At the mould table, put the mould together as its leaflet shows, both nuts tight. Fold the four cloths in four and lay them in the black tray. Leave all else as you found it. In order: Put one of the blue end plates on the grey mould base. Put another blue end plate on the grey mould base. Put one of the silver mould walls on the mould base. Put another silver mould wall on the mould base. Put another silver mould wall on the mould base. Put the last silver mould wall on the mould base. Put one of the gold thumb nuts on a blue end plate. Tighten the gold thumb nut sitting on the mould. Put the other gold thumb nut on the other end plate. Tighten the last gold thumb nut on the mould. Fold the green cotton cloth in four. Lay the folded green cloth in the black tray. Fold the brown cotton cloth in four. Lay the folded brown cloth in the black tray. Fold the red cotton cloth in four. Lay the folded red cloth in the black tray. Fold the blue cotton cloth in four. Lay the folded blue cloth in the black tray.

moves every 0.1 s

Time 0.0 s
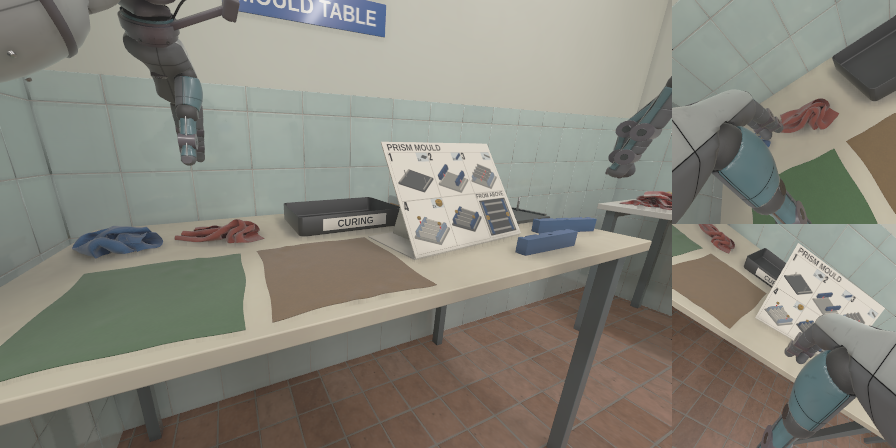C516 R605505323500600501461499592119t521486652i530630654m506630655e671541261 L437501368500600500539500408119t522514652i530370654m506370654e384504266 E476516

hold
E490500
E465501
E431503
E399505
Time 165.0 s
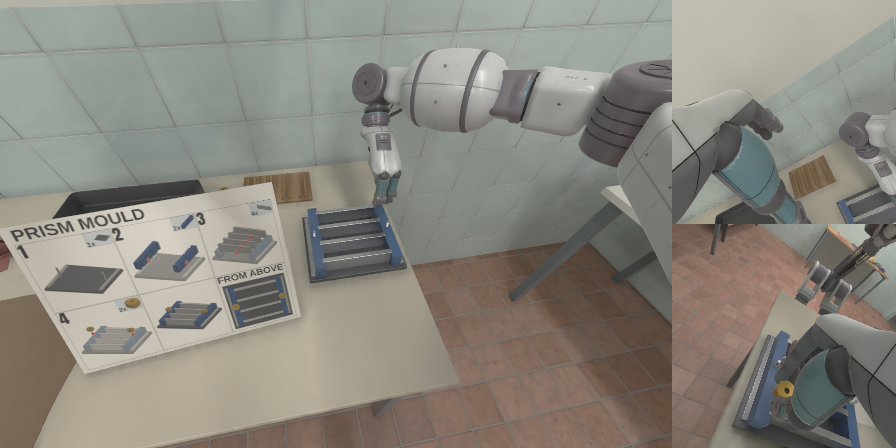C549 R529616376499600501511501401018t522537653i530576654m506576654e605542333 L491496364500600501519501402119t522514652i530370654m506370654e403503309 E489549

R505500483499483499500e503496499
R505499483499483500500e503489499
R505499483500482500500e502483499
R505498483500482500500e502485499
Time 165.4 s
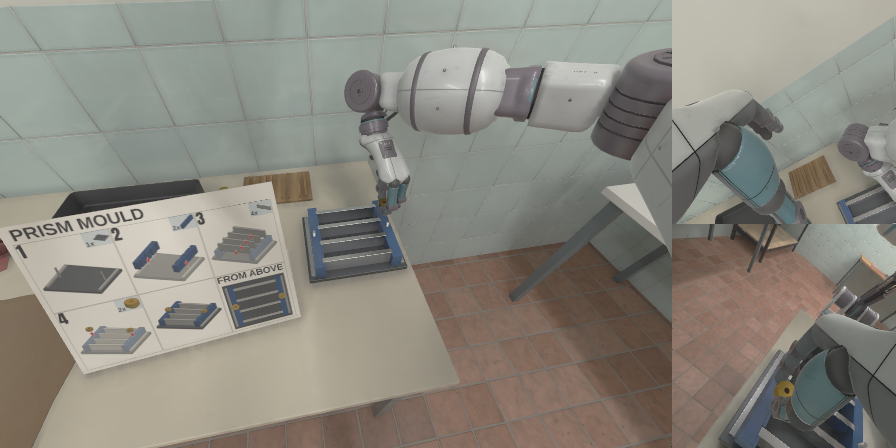C549 R531616369500600500535500406018t522537653i530576654m506576654e606538332 L491496364500600501519501402119t522514652i530370654m506370654e403503308 E489549

R505499483500483500500e502490499
R504500485499485500500e502490499
R504500488499487500500e499484500
R503502491500489499500e498486500
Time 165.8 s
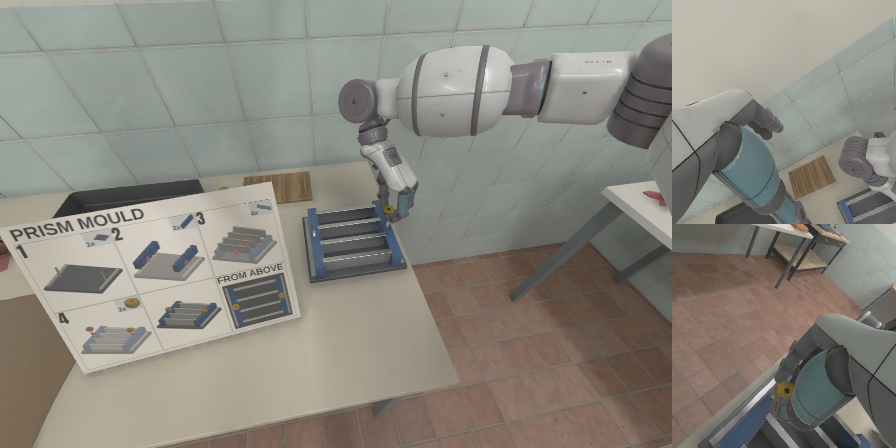C549 R533616363499600500554500416018t522537653i530576654m506576654e607533331 L491496363500600501519501402119t522514652i530370654m506370654e403503309 E489549

R502505494
R500507496500498500500
hold
hold
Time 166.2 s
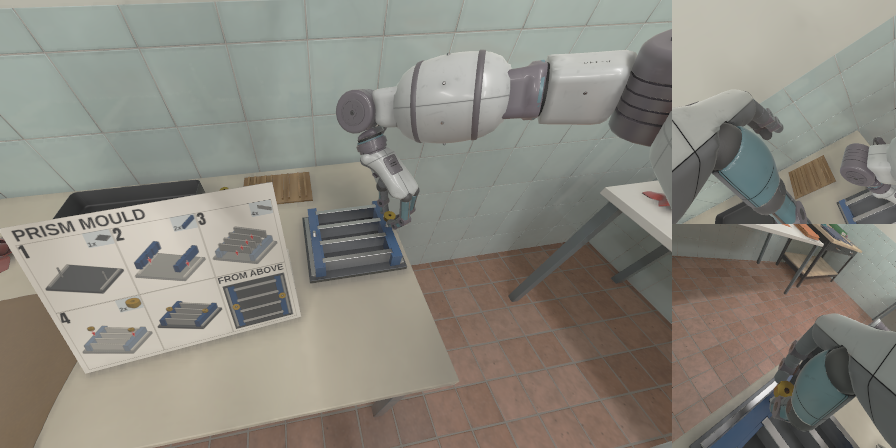C549 R533619361500600500559500419018t522537653i530576654m506576654e607533332 L491496364500600501519501402119t522514652i530370654m506370654e403504309 E489549

hold
R500500500
hold
R500501500
R499502500
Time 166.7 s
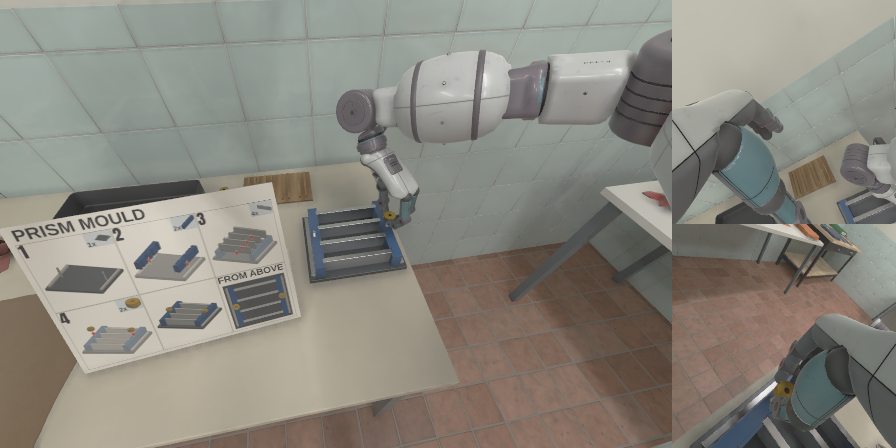C549 R533619361500600500559500419018t522537653i530576654m506576654e607533332 L491496364500600501519501402119t522514652i530370654m506370654e403503309 E489549

R499504500
R499504500
R500504500
R500503500
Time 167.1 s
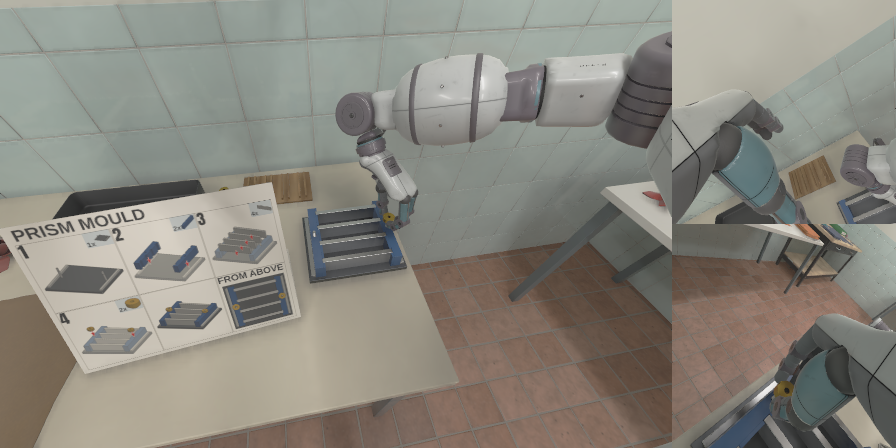C549 R533620361500600500559500419018t522537653i530576654m506576654e607534332 L491496364500600501519501402119t522514652i530370654m506370654e403503309 E489549

R500502500
R500502500
R500502500
R500503500
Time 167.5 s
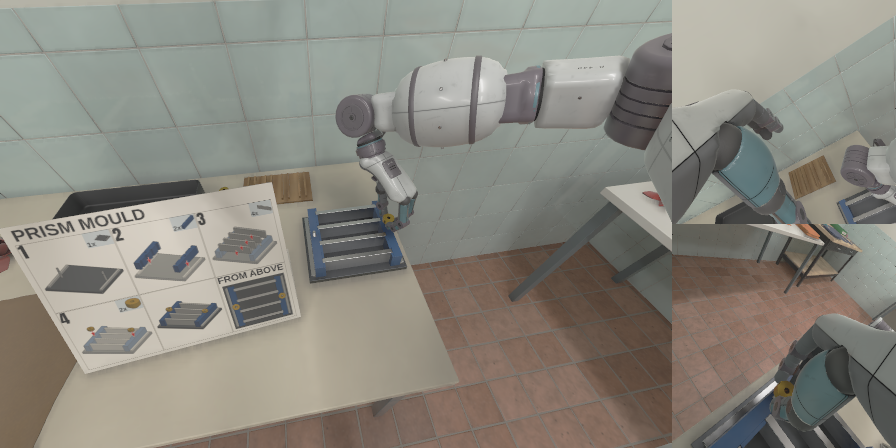C549 R533621362500600500559500419018t522537653i530576654m506576654e606534332 L491496364500600501519501402119t522514652i530370654m506370654e403503309 E489549

hold
R500502500
hold
hold
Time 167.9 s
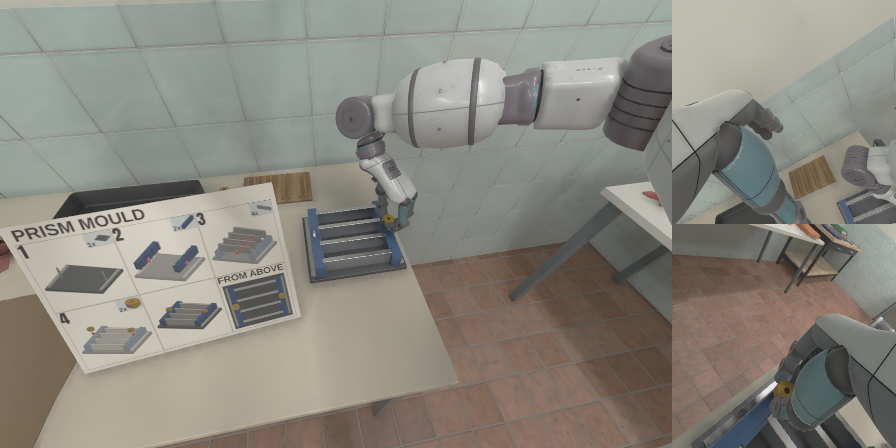C549 R533622362500600500559500419018t522537653i530576654m506576654e606535332 L491496364500600501519501402119t522514652i530370654m506370654e403503309 E489549

hold
R500501500
R500502500
R500502500
R500502500
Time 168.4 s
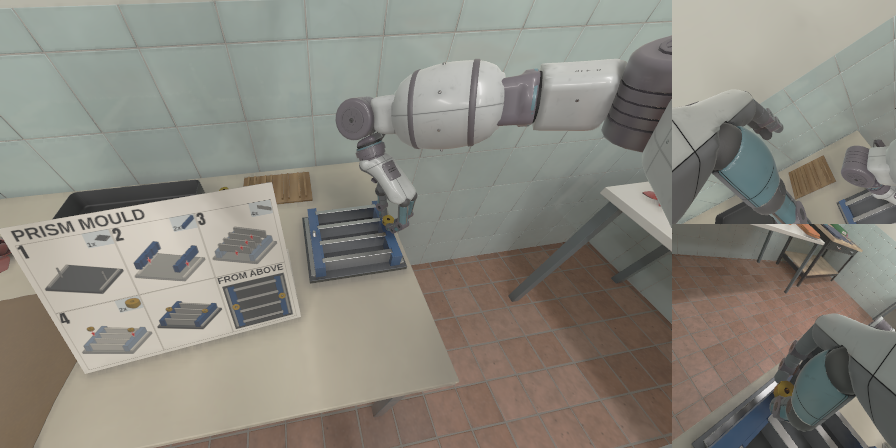C549 R533623362500600500559500419018t522537653i530576654m506576654e606535332 L491496364500600501519501402119t522514652i530370654m506370654e403503309 E489549

hold
R500501500t501524492
hold
hold
R500501500
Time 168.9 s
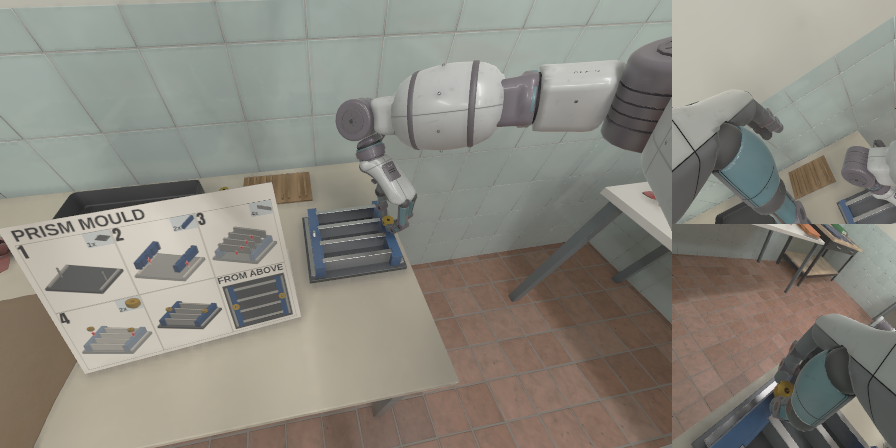C549 R533623362500600500559500419018t522537653i530576654m506576654e606535332 L491496364500600501519501402119t522514652i530370654m506370654e403503309 E489549

R500502500
R500503500
R500502499
R500502499
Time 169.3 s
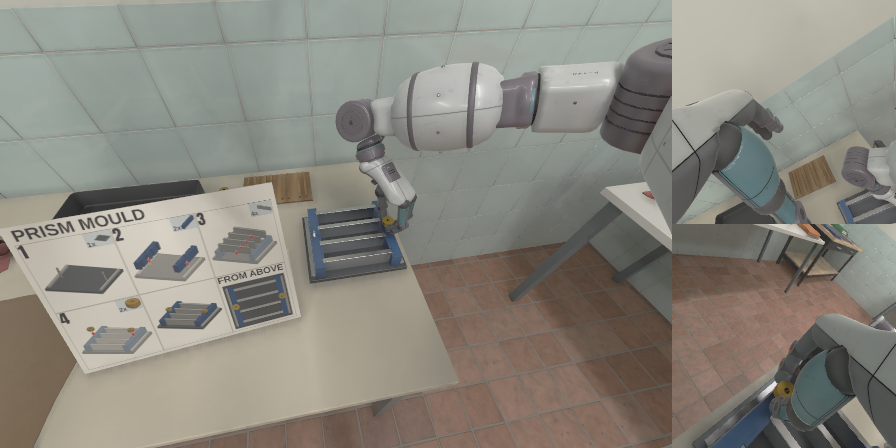C549 R533624362500600500559500419018t522537653i531575654m506576654e606536332 L491496364500600501519501402119t522514652i530370654m506370654e403503309 E489549

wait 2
R500502499500505500500
R500502499500512500500e503501499
R500502499500518500500
R500502499500521500500
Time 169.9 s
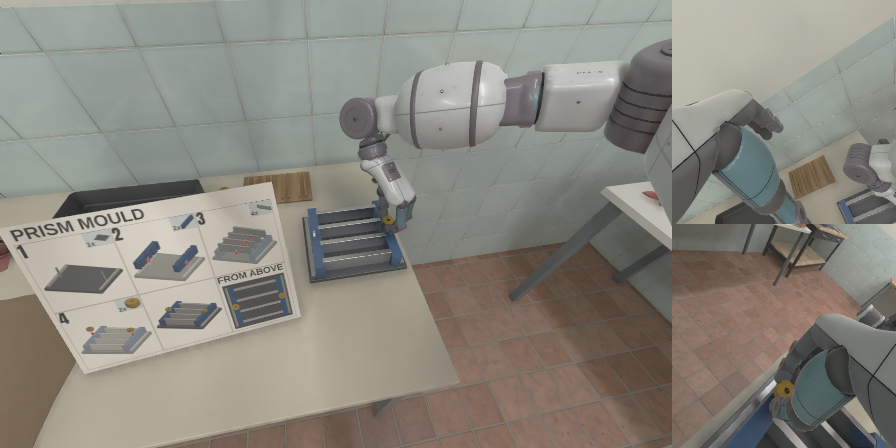C549 R533623361500600501547500412018t522537653i531575654m506576654e607535332 L491496364500600501519501402119t522514652i530370654m506370654e403503309 E489549

R500502499499525500500e510504495
R500502498499529500500
R500502498500532500500
R500502498500533501500e523505487
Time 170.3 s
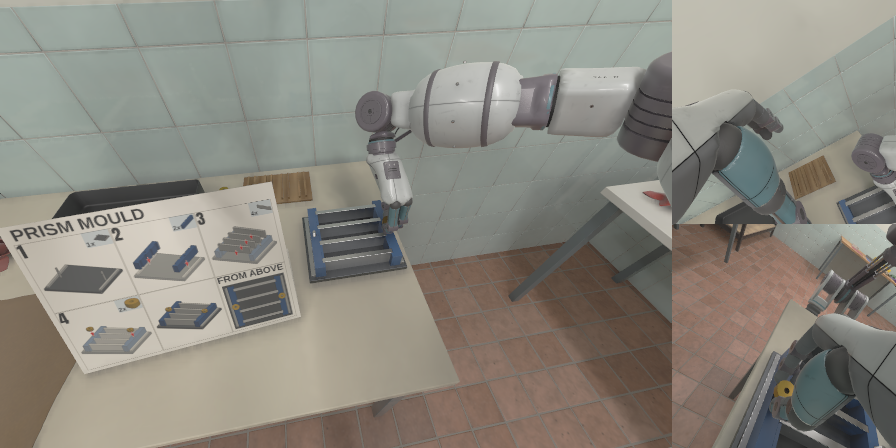C549 R533624361501600500511500401018t522537653i531575654m506576654e613537329 L491496364500600501519501402119t522514652i530370654m506370654e403503309 E489549

R500502498500534501500
R500502498500535501500e526503484
R499502498500535500500
R499502498499535501500e527502481
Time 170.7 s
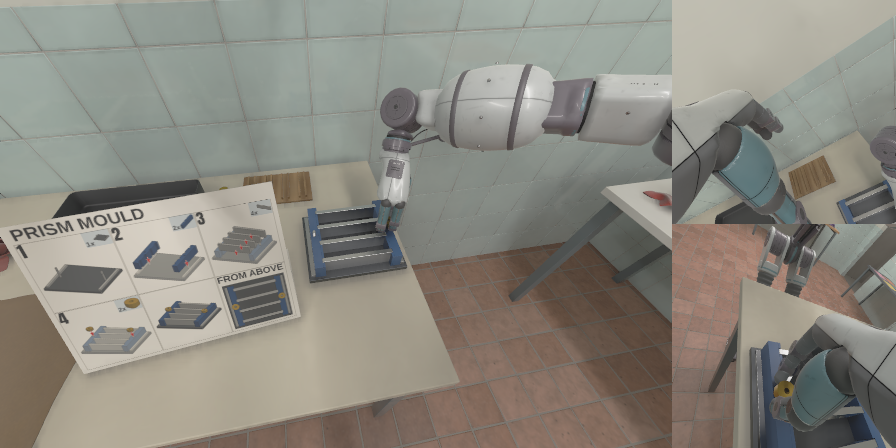C549 R533623361501600501465501406018t522537653i531575654m506576654e622538323 L491496364500600501519501402119t522514652i530370654m506370654e403503309 E489549

R499502498499535501500
R499502498500535501500
R499502498500535501500e528500477
R498502498500535501500
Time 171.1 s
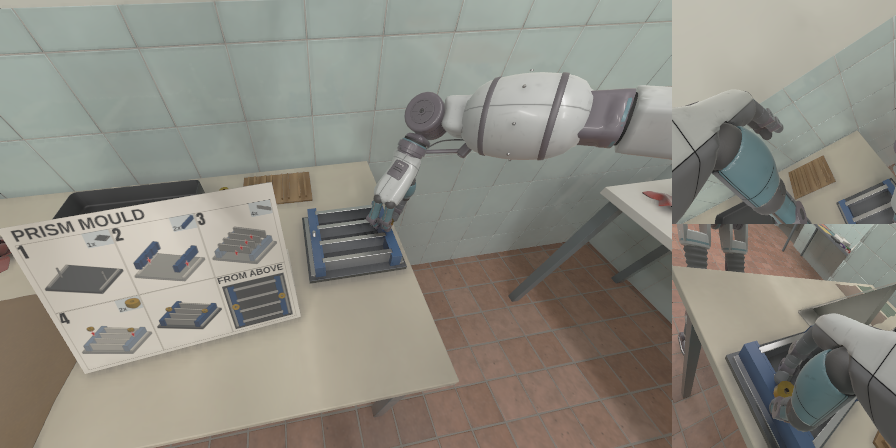C549 R533624361501600500426501433018t522536653i531575654m506575654e633539315 L491496364500600501519501402119t522514652i530370654m506370654e403504309 E489549

R498502498500535501500t502526492i498485495
R498502498500535501500e526497475
R498502499500534501500
R498502499500534501500
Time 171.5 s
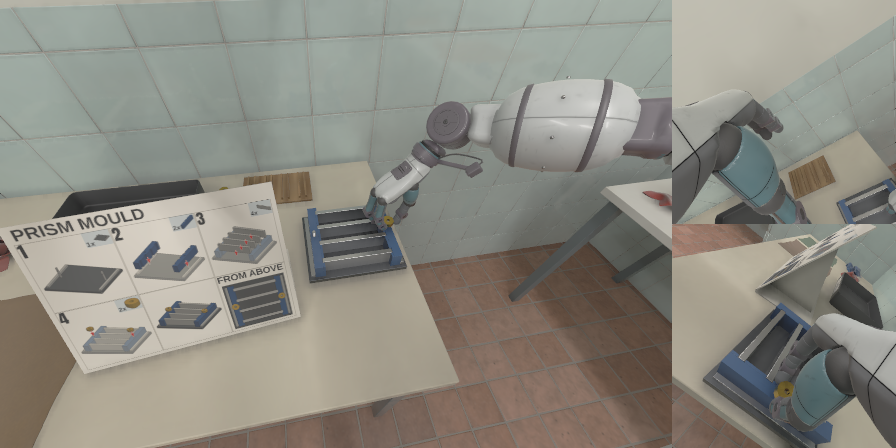C549 R532624360501600500403501475019t522536653i529575654m506575654e642537306 L491496364500600501519501402119t522514652i530370654m506370654e403503309 E489549

R498502499500535501500e517493480
R498502499501535501500
R498502499501533500500
R498503499500530500500
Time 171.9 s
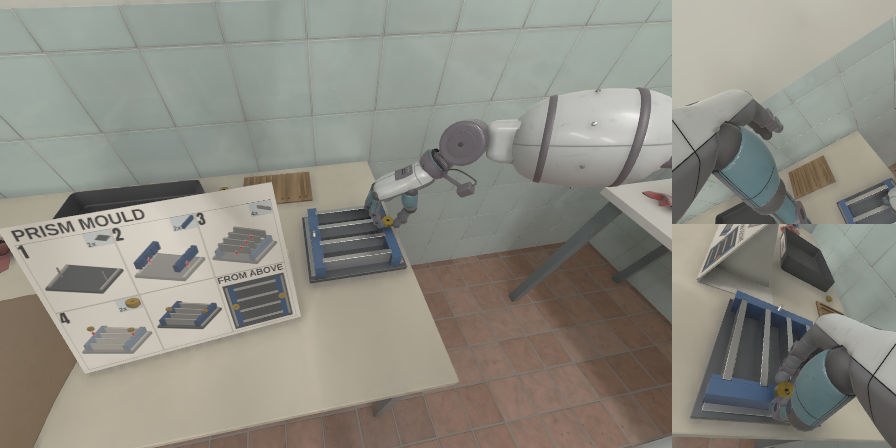C549 R532624361501600500402501522019t521536653i529575654m506575654e648534299 L491496364500600501519501402119t522514652i530370654m506370654e403504309 E489549

R498503499500529500500
R498503499500529501500
R499503499501529500500
R499503499500530500500
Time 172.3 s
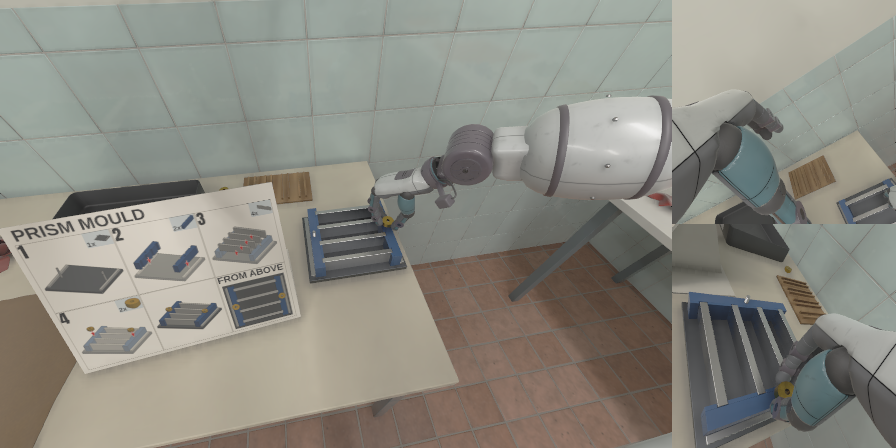C549 R532624361500600500419500558019t521536653i529575654m506576654e650533296 L491496364500600501519501402119t522514652i530370654m506370654e403503309 E489549

R498503499500531500500
R498503500500533500500
R499502500501534500500
R499502500501535499500e488507516
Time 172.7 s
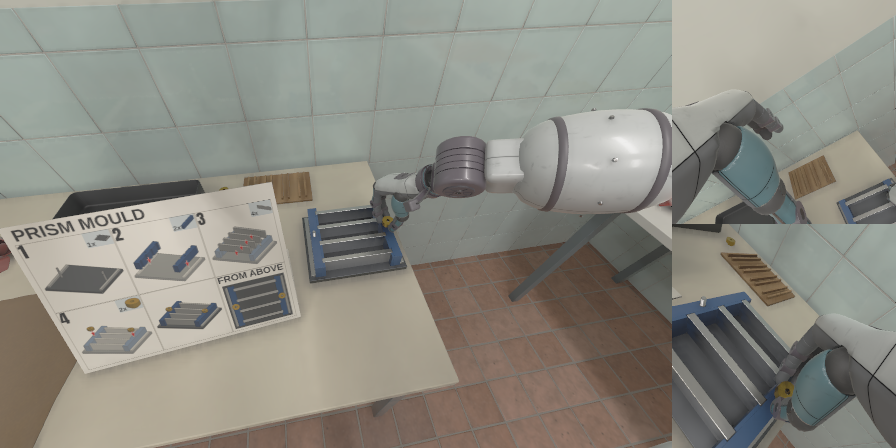C549 R531624361499600499451500587019t521537653i529575654m506576654e649537297 L491496364500600501519501402119t522514652i530370654m506370654e403503309 E489549

R499503500501535499500
R499503500500534499500
R499502500500534499500e477505526
R499502500500534499500
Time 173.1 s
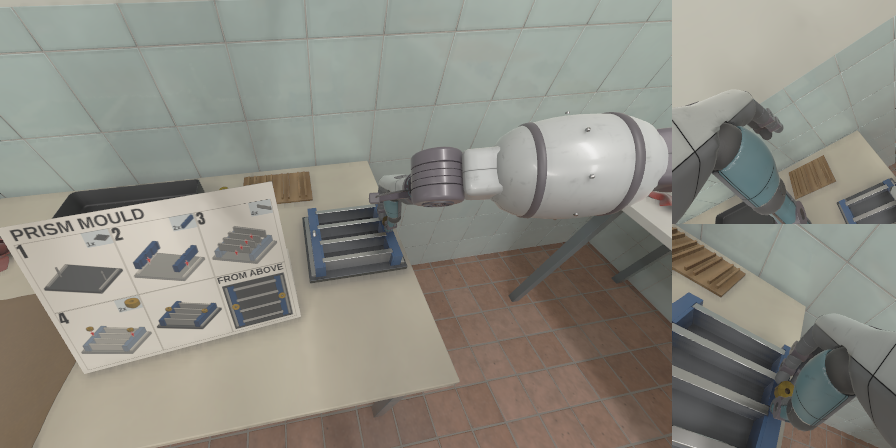C549 R531623361499600500497500600019t521537653i529575655m506576654e642539305 L491496364500600501519501402119t522514652i530370654m506370654e403503309 E489549

R499502500500534499500e470505529
R500502500500532499500
R500502500499529498500e472503525
R500502500499525498500
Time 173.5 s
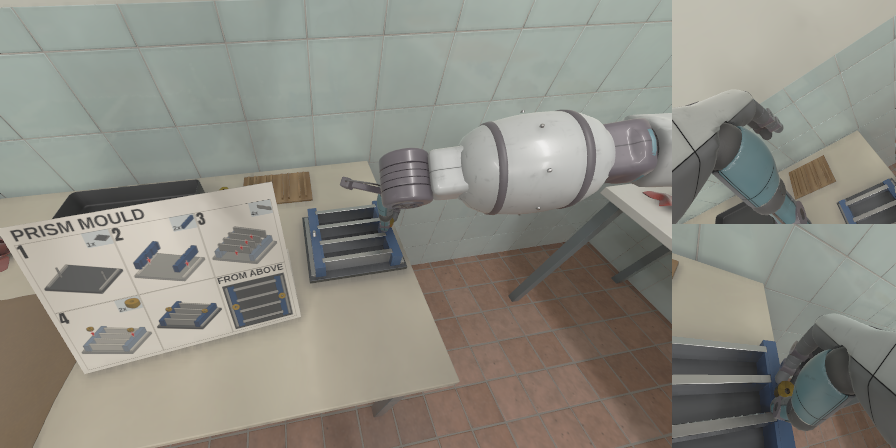C549 R532624362499600500539500592019t521537653i529576655m506576654e632541315 L491496364500600501519501402119t522514652i530370654m506370654e403503309 E489549

R500502500500521499500
R500502500500517499500
R500502500499513499500
R500502500499508499500
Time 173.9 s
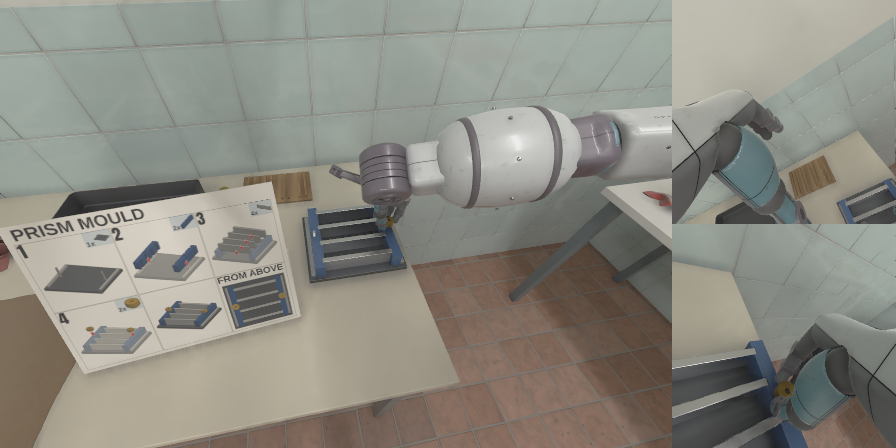C549 R532624362499600500560500580019t521537653i529576655m506576654e626543320 L491496364500600501519501402119t522514652i530370654m506370654e403503309 E489549

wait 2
Rt502519494i500488496m501493497
Rt501507498i500496498m500498499
Rt500499500i500501500m500501500
hold
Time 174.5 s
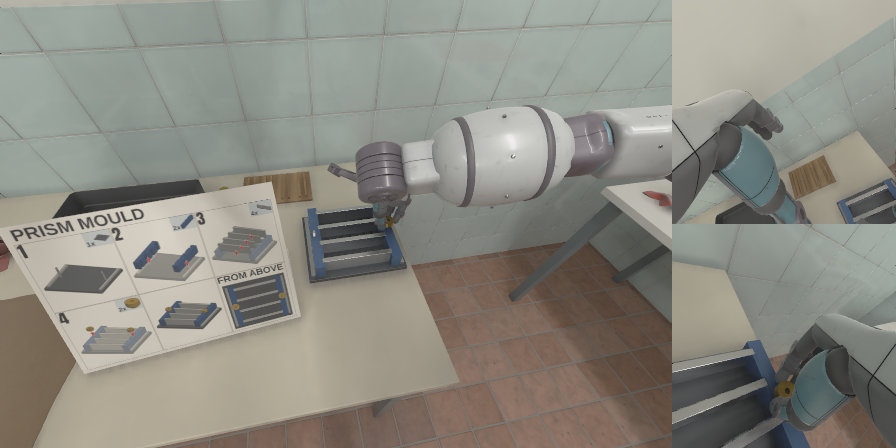C549 R532624362500600500563500578021t521536653i530577655m506578654e625543321 L491496364500600501519501402119t522514652i530370654m506370654e403503309 E489549

Rt500499500i499500500m500501500
Rt500499500i499501500
Rt500497500i499503500m500503500
Rt500494500i500508500m500507500
Ri501509500m501508500
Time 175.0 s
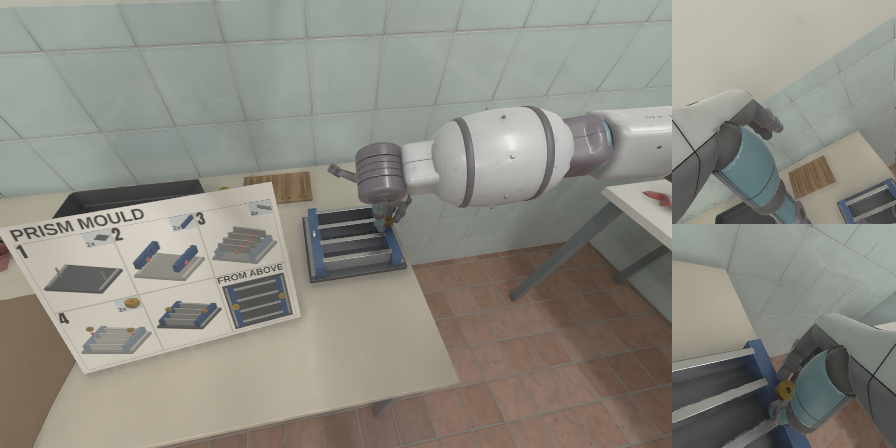C549 R532624362500600500563500578032t521531653i529583655m505583654e625543321 L491496364500600501519501402119t522514652i530370654m506370654e403503309 E489549

Rt500498500i501506500m500505500
Ri501501500m500501500
hold
Ri500498500
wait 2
R500500499500492500500e505495496
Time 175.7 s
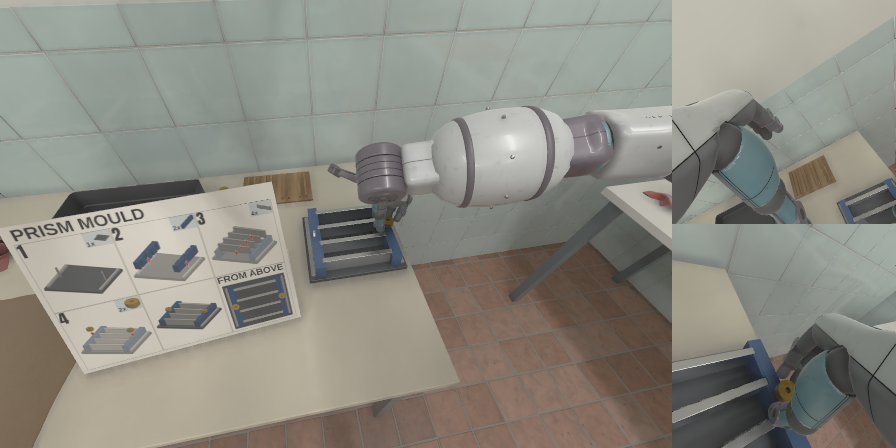C549 R532624362500600500563500578035t521530653i530585655m506586654e625543321 L491496364500600501519501402119t522514652i530370654m506370654e403503309 E489549

R500500499500484500500
R500500499500476501500
R500501499500471501500e524493480
R500500499500466501500
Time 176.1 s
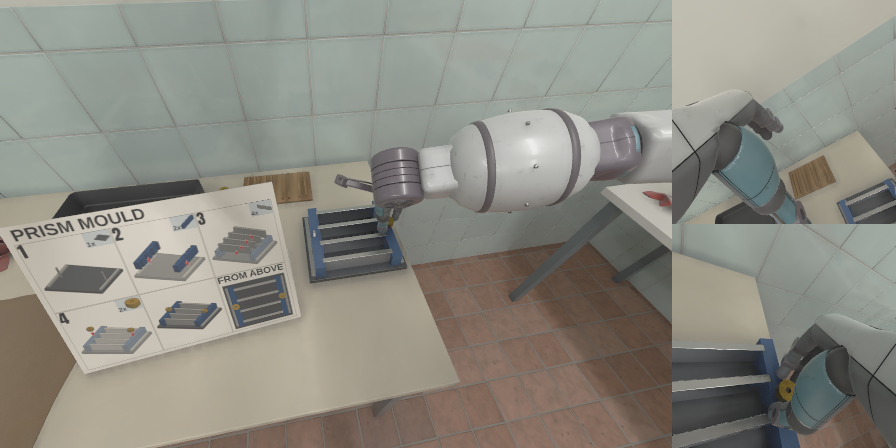C549 R532624361501600500537500593035t521530653i530585655m506586654e632541315 L491496364500600501519501402119t522514652i530370654m506370654e403503309 E489549

R499499498500461501500
R500500498500457502500e536495464
R500500498500455502500
R501500498500455502500
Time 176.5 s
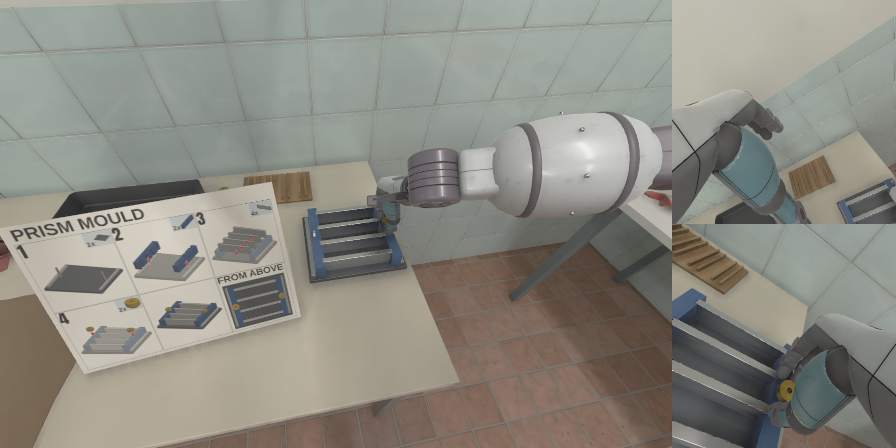C549 R531624361501600500481501598035t521530653i530585655m506586654e644538304 L491496364500600501519501402119t522514652i530370654m506370654e403503309 E489549

R501500498500457502500e521493474
R501500499500461502500
R500499500499466502500
R500500500499469502500e503485496
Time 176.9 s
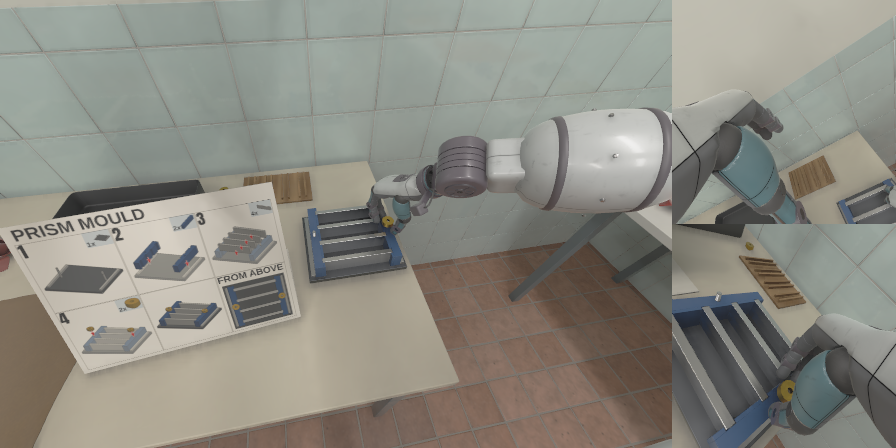C549 R532625360502600500433501574035t521530653i530585655m506586654e650535296 L491496364500600501519501402119t522514652i530370654m506370654e403503309 E489549

R501499501499470502500
R501499501500471502500
R501500500499472501500e495492506
R501500500499473501500
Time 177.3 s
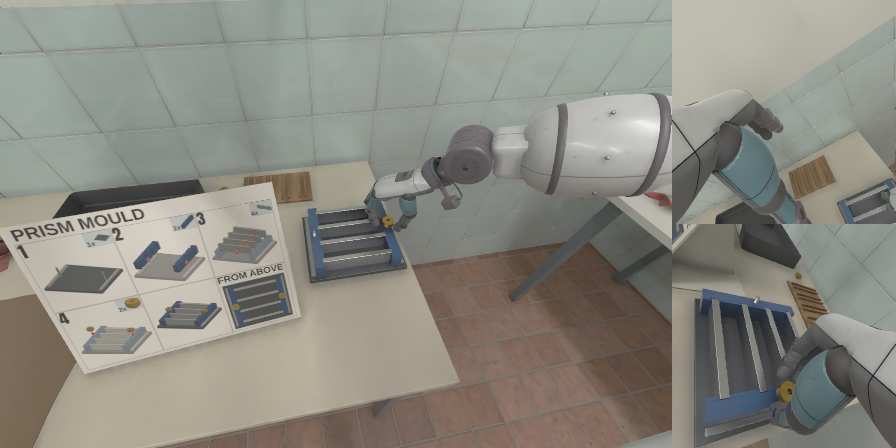C549 R532625360500600501409500541035t521530653i530585655m506586654e649531297 L491496364500600501519501402119t522514652i530370654m506370654e403503309 E489549

R500499501499472500500e490500512
R500500500499470500500
R500499501499468501500
R501500500499463501500e484510519
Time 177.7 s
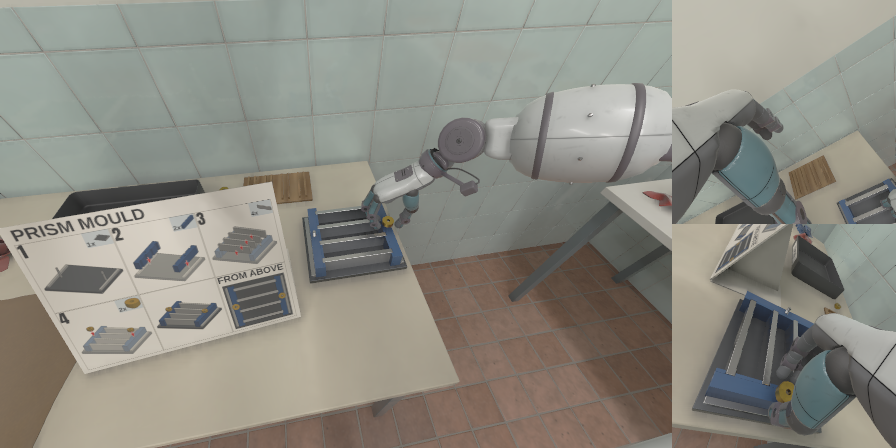C549 R532624360500600501400500502035t521530653i530585655m506586654e646533301 L491496364500600501519501402119t522514652i530370654m506370654e403503309 E489549

R501500501499458500500
R500500501499455500500e470506531
R500500501499453500500
R500499501499453500500e463502533
